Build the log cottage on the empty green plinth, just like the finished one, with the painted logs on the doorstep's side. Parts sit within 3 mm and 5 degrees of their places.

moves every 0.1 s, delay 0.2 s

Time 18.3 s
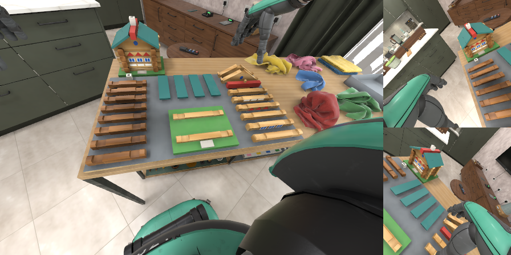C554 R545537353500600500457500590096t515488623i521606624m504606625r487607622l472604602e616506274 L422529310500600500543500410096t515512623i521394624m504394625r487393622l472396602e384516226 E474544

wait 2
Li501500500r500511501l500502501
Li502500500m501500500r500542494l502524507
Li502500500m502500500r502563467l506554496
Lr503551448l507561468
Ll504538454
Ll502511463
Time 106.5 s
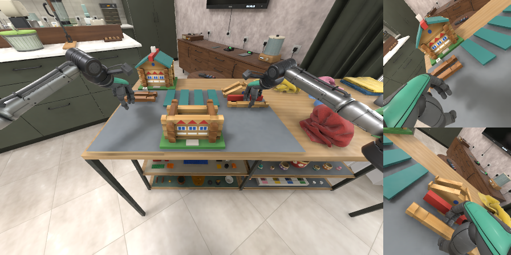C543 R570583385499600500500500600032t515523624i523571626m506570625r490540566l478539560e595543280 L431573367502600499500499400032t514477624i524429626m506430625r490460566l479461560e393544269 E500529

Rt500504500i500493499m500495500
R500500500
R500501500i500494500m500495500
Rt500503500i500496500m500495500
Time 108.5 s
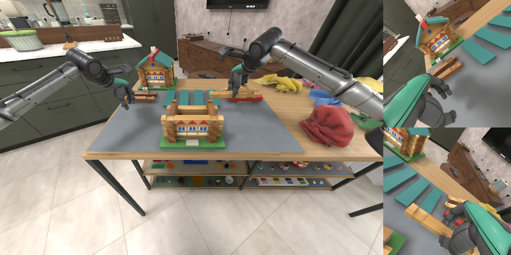C543 R539561372500600500501500600019t515529624i523563625m506563625r490541557l478540552e591534283 L431573367502600499500499400032t514477624i524429626m506430625r490460566l479461560e393544269 E500529

R450482478r499502499
R449483478t502516496
R450489478
R453497479e474493509
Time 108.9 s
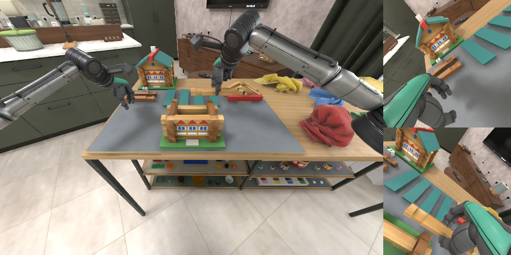C543 R519554363500600500500500600019t515528624i523562625m507563625r490543556l478541551e582531287 L431573367502600499500499400032t514477624i524429626m506430625r490460566l479461560e393544269 E500529

R463507483
R478515489
R491515495
hold
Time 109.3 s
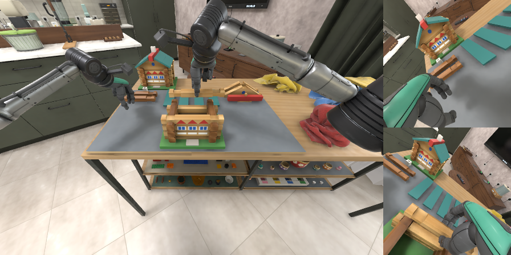C543 R502554355500600500501500600019t515528624i523562625m507563625r490543556l478542551e574530290 L432573367502600499500499400032t514477624i524429626m506430625r490460566l479461560e393544269 E500529

R500501500
hold
hold
R500503501499500500500
R501507502499501501500
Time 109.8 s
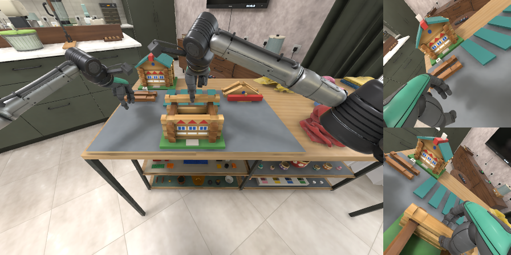C543 R501557354500600500500500600019t515528624i523562625m507563625r490543556l478542551e574531290 L432573367502600499500499400032t514477624i524429626m506430625r490460566l479461560e393544269 E500529

R501509502
R501508500
R500507499
R500506499
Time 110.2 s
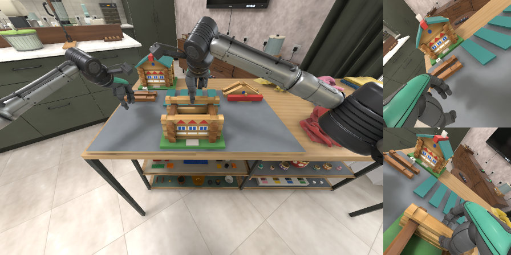C543 R501559355499600499501501600019t515528624i523562625m507563625r490543556l478542551e574532290 L431573367502600499500499400032t514477624i524429626m506430625r490460566l479461560e393544269 E500529

hold
hold
hold
R500500500t501508498i500496499m500497499
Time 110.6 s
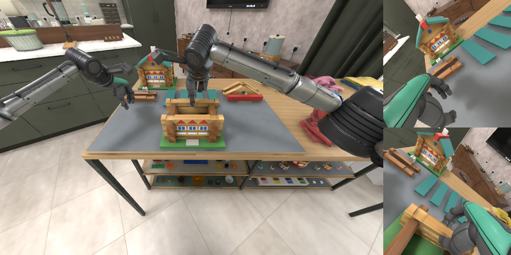C543 R501562355499600499501501600019t515528624i523562625m507563625r490543556l478542551e574534290 L431573367502600499500499400032t514477624i524429626m506430625r490460566l479461560e393544269 E500529

R500501500t500501500i500499500m500499500
R500500500t500499500i500501500m500501500
Rt500498500i500502500m500502500
R500498500t500498500i500502500m500502500
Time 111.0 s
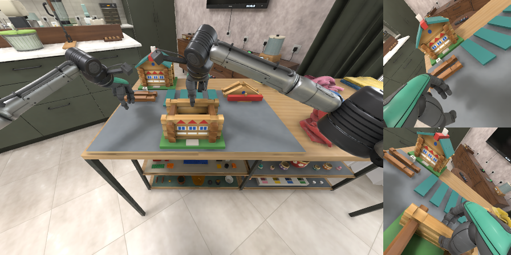C543 R501562355499600499501501600021t515527624i524564626m507564625r490543556l478542551e574534290 L431573367502600499500499400032t514477624i524429626m506430625r490460566l479461560e393544269 E500529

R500496499t500498500i500503500m500503500
R500487499t500496500i500505500m500505500r500499504l501498502
R502478501t500497500i500505500m500505500l501497503
R514476508r500498507l501498505
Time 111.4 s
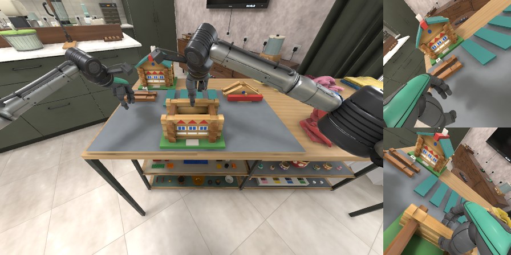C543 R501560355499600499501501600028t515525624i524567625m507567625r490543557l478541551e574533290 L431573367502600499500499400032t514477624i524429626m506430625r490460566l479461560e393544269 E500529

R529481516
R543492523r500501503e521495493
R549500526r500500502l500500502
R551505528r500500502
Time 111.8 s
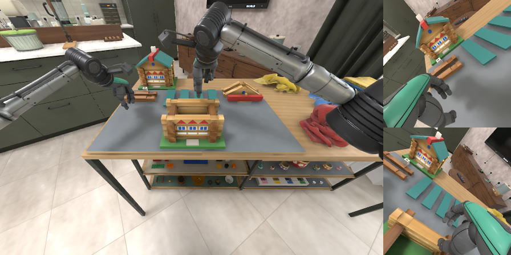C543 R508553359499600499501501600033t514523624i524571626m507571625r490541563l479539556e576531290 L432573367502600499500499400032t514477624i524429626m506430625r490460566l479461560e393544269 E500529

R551507527l500500502
R551506528501499499500
R551506528r500499501l501500502
R551506528
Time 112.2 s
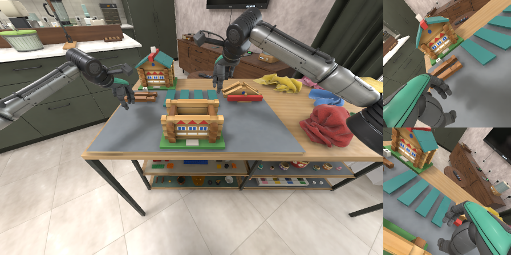C543 R531555372499600499501501600033t514522624i524571626m507571625r490541565l478539558e586532286 L431573367502600499500499400032t514477624i524429626m506430625r490460566l479461560e393544269 E500529

R551506527e506499497
R551506527e503497499
R551506527e498497501
R547511526
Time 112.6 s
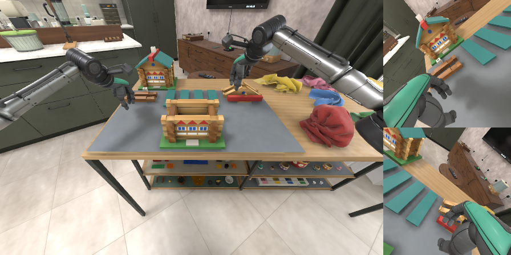C543 R549558382499600499500501600033t514522624i524571626m507571625r490540566l479539560e588533285 L431573367502600499500499400032t514477624i524429626m506430625r490460566l479461560e393544269 E500529

R541514523
R529518516
R516517509
R505511503
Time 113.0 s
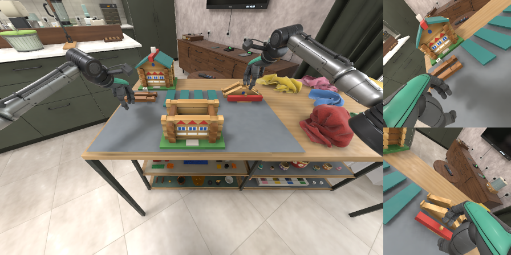C543 R567563391499600499500501600033t514522624i524571626m507571625r490540566l479539560e585532286 L431573367502600499500499400032t514477624i524429626m506430625r490460566l479461560e393544269 E500529

R501504501
hold
hold
hold
B501500500
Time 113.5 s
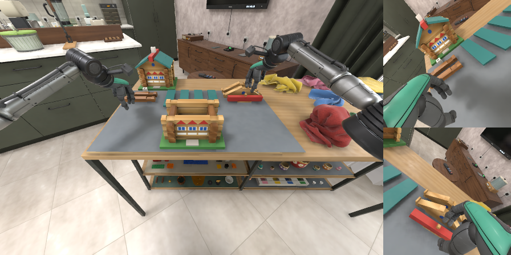C543 R570567393499600500500500600033t514522624i524571626m507571625r490540566l479539560e584533287 L431573367502600499500499400032t514477624i524429626m506430625r490460566l479461560e393544269 E500529

B506500500
B513500500
B521500500
B526500500
B530500500
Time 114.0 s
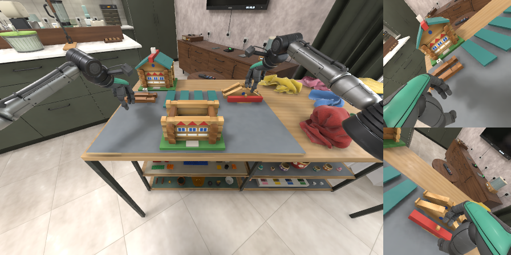C542 R570566393499600500500500600033t514522624i524571626m507571625r490540566l479539560e584534289 L432573367502600500500500400032t514477624i524429626m506430625r490460566l479461560e393545271 E500529

B533500500
B534500500
B533500500
B531500500
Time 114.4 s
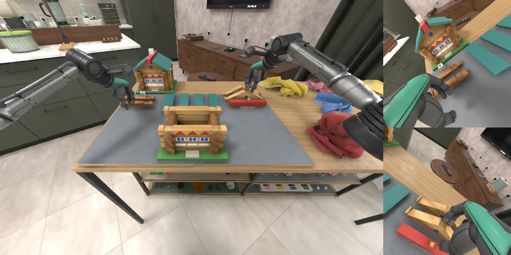C543 R570567393499600500500500600033t514522624i524571626m507571625r490540566l479539560e584533289 L431573367502600499500499400032t514477624i524429626m506430625r490460566l479461560e393544271 E500529

B528500500
B523500500
B516500500
B508500500
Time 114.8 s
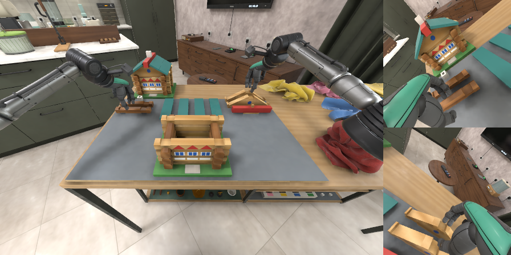C543 R570567393499600499500501600033t514522624i524571626m507571625r490540566l479539560e584533287 L431574367502600499500499400032t514477624i524429626m506430625r490460566l479461560e393544269 E500529

hold
hold
hold
hold
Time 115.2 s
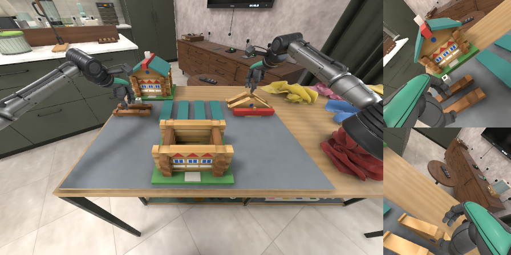C543 R570567393499600499500501600033t514522624i524571626m507571625r490540566l479539560e584533286 L431573367502600499500499400032t514477624i524429626m506430625r490460566l479461560e393544269 E500529

hold
L500506500
L500512499500500501500
L500517499
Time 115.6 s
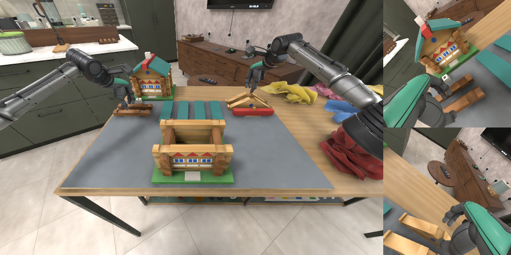C543 R570567393499600500500500600033t514522624i524571626m507571625r490540566l479539560e584533287 L432573367502600499500499400032t514477624i524429626m506430625r490460566l479461560e393544269 E500529

L500518500
R500499500 L500516500
L500513500
L500507500
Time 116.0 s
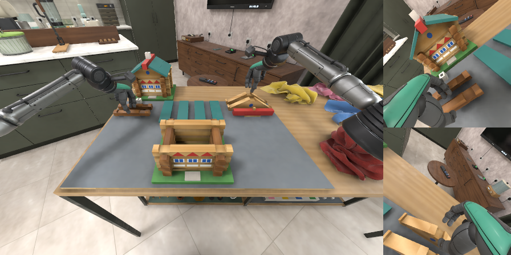C543 R570567393499600500500500600033t514522624i524571626m507571625r490540566l479539560e584533287 L431580367501600499500499400032t514477624i524429626m506430625r490460566l479461560e393547268 E500529

hold
hold
Li500501500m500498501
hold
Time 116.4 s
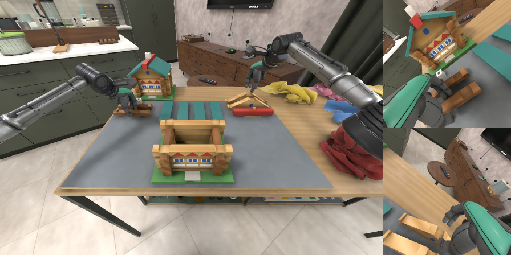C542 R570566393499600500500500600033t514522624i524571626m507571625r490540566l479539560e583533287 L431583368501600500500500400031t514477624i524429626m506431625r490460566l479461560e393548268 E500529

Lt501496501i500507500m500503501
L500503500t501496500m500504500
L500504500t500495500i500507499m500505500
Li500502500m500501500
Lt500492498i500505499m500502499r500500499l500500499
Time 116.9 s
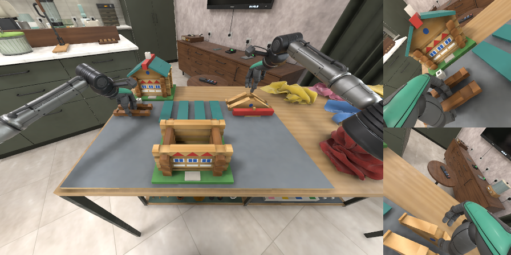C543 R570567393499600500500500600033t514522624i524571626m507571625r490540566l479539560e583533287 L431583367501600500500500400025t515474625i524434626m506434625r490460566l479461560e393548268 E500529

Lt502482494i499509497m500507497r500500497l500500497
L500499500t503475491i498513495m499511495
Lt503477492r500500497l501500497
L500492499500501500500i498513496m499511496r500500497l501499498
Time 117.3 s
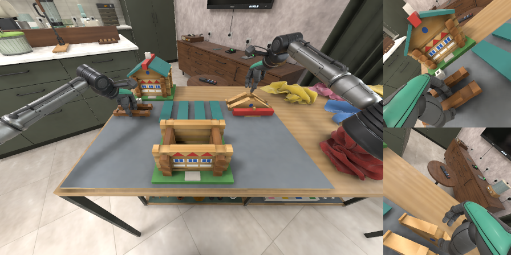C543 R570566393499600500500500600033t514522624i524571626m507571625r490540566l479539560e584533287 L432584367501600499500499400019t515471624i524437625m507436625r490460564l479461558e393548268 E500529

L501481498500503500500l501499498
L504471495501508500500t502479493m500510496r500500497l500500498
L509465490500515500500t502480493i498512496m500509496l500500498
L513465485500519500500t502482495i498511497r500500497l500500498
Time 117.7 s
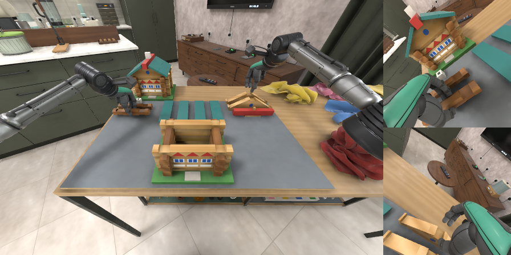C543 R570566393499600500500500600033t514522624i524571626m507571625r490540566l479539560e584533287 L432581367501600499499499400018t515470624i524437625m506437625r490460561l479460555e393547268 E500529

L517468481500521500500t502483495i498510497m500508497l500499498
L520472478500521500500t502484495m500507497r499499498e494491495
L522476475500520500500i499509497l500499499
L524479474500520499500t502485496l500499499
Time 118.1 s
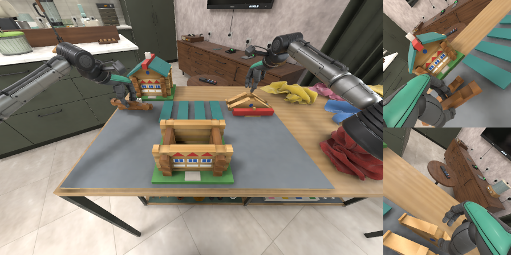C543 R570566393499600500500500600033t514522624i524571626m507571625r490540566l479539560e584533287 L437566361500600500472500404019t515471624i523437626m506437625r491460558l479460552e390543267 E500529

L526483473499521499500i499508497m499506498r500499499
L526485472499521500500
L526487471500521500500
L526489471500520500500r500498499
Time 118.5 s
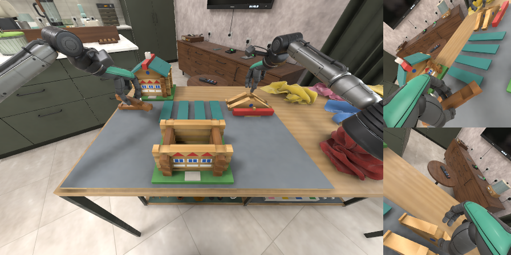C543 R570566393499600500500500600033t514522624i524571626m507571625r490540566l479539560e584533287 L446559352500600500449500414019t515471624i524437625m506437625r490459557l478459551e389541266 E500529

L526491470499520500500
L527491470499520500500t502484495i499509497m500507497
L527491471499521499500
L528491471499521499500e504498505
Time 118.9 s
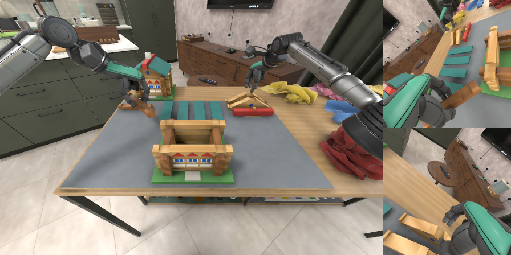C543 R570566393499600500500500600033t514522624i524571626m507571625r490540566l479539560e584533287 L456554340499600500426500432019t515471624i524437625m506437625r490457556l478458551e389541266 E500529

L528491470500521499500
L527491470500520500500t502483495i498510497m500508497
L527492470500520500500
L527494470499520500500
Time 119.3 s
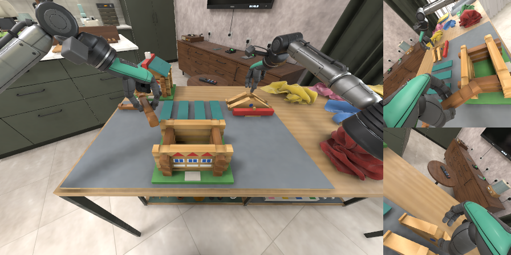C543 R570566393499600500500500600033t514522624i524571626m507571625r490540566l479539560e584533287 L469551326500600500408500460019t515471624i524437625m506437625r490457556l478458551e392541268 E500529

L527497470499521500500
L523503475500519500500
L517511482500515500500
L509512489499510500500
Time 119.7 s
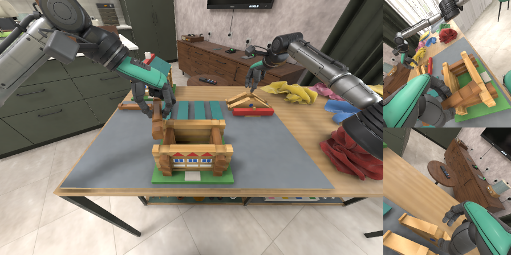C543 R570566393499600500500500600033t514522624i524571626m507571625r490540566l479539560e584533287 L480549314499600500401499487019t515471624i523437625m506437625r490457556l478458551e397542273 E500529

L504507495
hold
L500499500500500499500
hold
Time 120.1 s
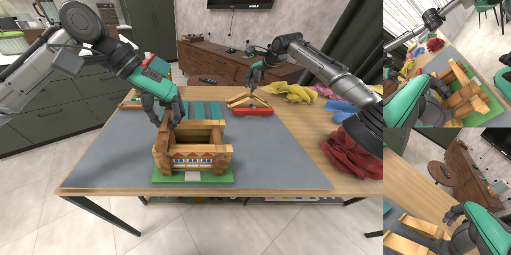C543 R570566393499600500500500600033t514522624i524571626m507571625r490540566l479539560e584533287 L483553310499600500400499499019t515471624i523437625m506437625r490457556l478458551e398544273 E500529

hold
hold
hold
L499500500
hold
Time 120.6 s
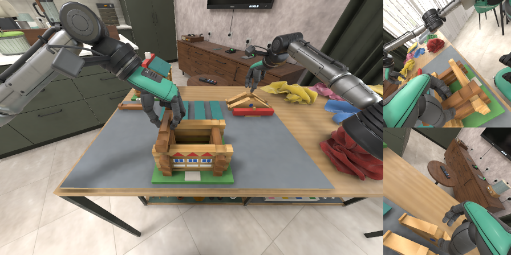C543 R570566393499600500500500600033t514522624i524571626m507571625r490540566l479539560e584533287 L483553311500600500400500499019t515471624i523437625m506437625r490457556l478458551e398544273 E500529

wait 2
L501507499501500502500
L501514498501501503500
L501515498
L500511499500500501500
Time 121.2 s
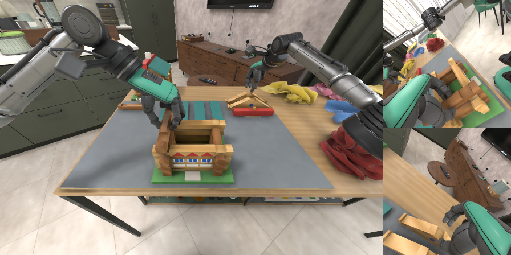C543 R570566393499600500500500600033t514522624i524571626m507571625r490540566l479539560e584533287 L483555311498600501400498500019t515471624i523437625m506437625r490457556l478458551e397545273 E500529

L500507499
L500505499
hold
L500501500t501483495i499509498
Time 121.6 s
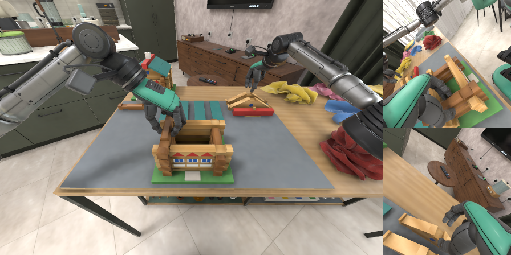C543 R570566393499600500500500600033t514522624i524571626m507571625r490540566l479539560e584533287 L483559310497600501400497500019t515471624i523437625m506437625r490457556l478458551e397546272 E500529

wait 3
L500502500t501492498i499504499m500504499
Lt501500500i500500499m500501500
Lt500501500i500499500m500499500
Lt500501500i500498500m500498500
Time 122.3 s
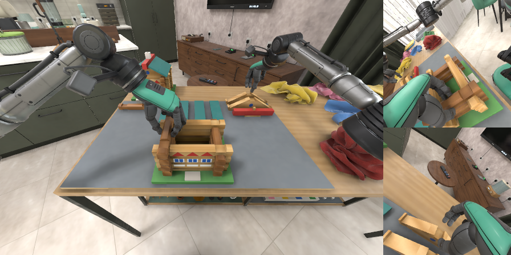C543 R570566393499600500500500600033t514522624i524571626m507571625r490540566l479539560e584533287 L483559310497600501400497500019t515472624i523437626m507437625r490457556l478458551e397546272 E500529

L500500500t500501500i500498500m500497500
L500496500t500502500i500497500m500497500
L500486499500498500500t500504500i500494500m500496500r500502504l500501501
L499477501500495500500t500503500i500495500r500501503l500502505
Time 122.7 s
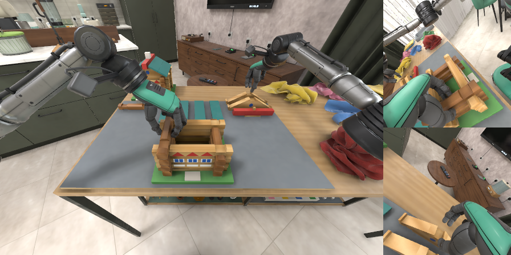C543 R570566393499600500500500600033t514522624i524571626m507571625r490540566l479539560e584533287 L483559310497600500400497500024t515473624i524435625m507434625r490457556l478458551e397546272 E500529

L493473510500489500500i500497500m500497500r500502507l500501504e499484502
L486476521500483500500l500501503e495484499
L478487530501480500500r500500504l500500502
L475500533501479499500r500500502
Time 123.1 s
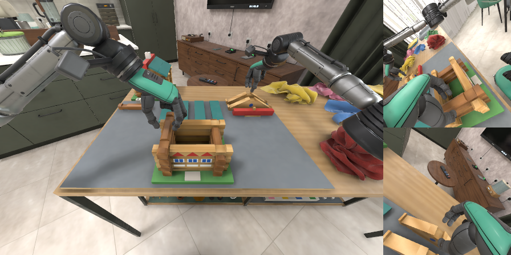C543 R570566393499600500500500600033t514522624i524571626m507571625r490540566l479539560e583533287 L481551313497600500401497489031t515476624i524429626m507430625r490459561l478460555e397541273 E500529

L473508535500479499500r500500502l501500502
L473511534500479500500
L474512534501479500500r500500502l500500502
L474513534501479500500r500501501l500500502
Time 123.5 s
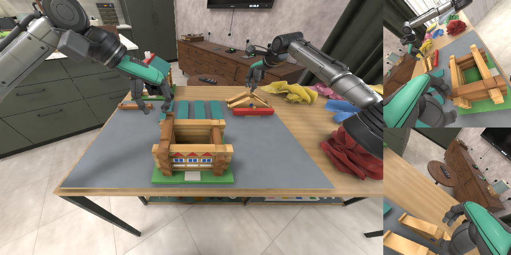C543 R570566393499600500500500600033t514522624i524571626m507571625r490540566l479539560e584533287 L471550326498600499408498461032t515477624i524429626m507430625r490459565l478460557e393541270 E500529

L474513534501480500500
L474512534501480500500
L474511534501479500500
L474512534500479500500e501498501
